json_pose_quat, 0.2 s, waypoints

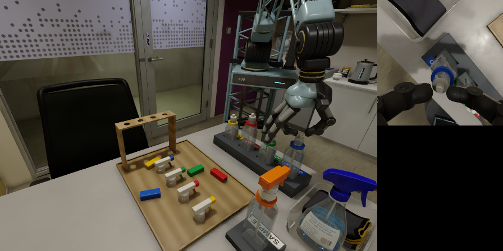R 707 185 203, -3 12 -99, 15 -98 -13, 18, tips 0 -22 158, 30 104 172, 0 19 160, -30 103 172. Base. Camera 1329 19 508, -84 -29 -47, -33 94 2
{"arm": {"position": [0.707, 0.185, 0.203], "rotation": [0.063, -0.995, -0.077, 0.009], "gripper": 0.018, "thumb": [0.000, -0.022, 0.158], "index": [0.030, 0.104, 0.172], "middle": [0.000, 0.019, 0.160], "ring": [-0.030, 0.103, 0.172]}, "base": [0.000, 0.000, 0.000]}

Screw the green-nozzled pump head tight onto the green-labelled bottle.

{"arm": {"position": [0.707, 0.186, 0.212], "gripper": 0.021, "thumb": [0.000, -0.024, 0.158], "index": [0.030, 0.119, 0.162], "middle": [0.000, 0.021, 0.160], "ring": [-0.030, 0.121, 0.160]}}
